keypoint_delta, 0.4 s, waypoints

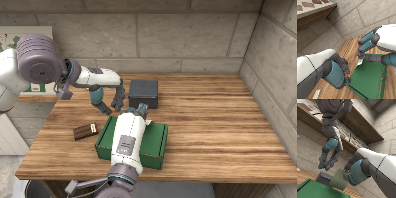R -37 401 375, 15 52 84, 19 -85 50, 0, tips 22 52 151, 30 68 154, 5 70 154. L -116 408 440, 7 99 8, -77 10 -63, 9, tips 22 -41 153, 30 -70 155, 6 -70 155. Base. Camera 1379, -1 65 76, 100 1 0

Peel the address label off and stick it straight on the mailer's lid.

R500500500500500500500500500t500505498i500495498m500498499 L509498509500498494488502483t500494500i500506500m500506500 B500500500
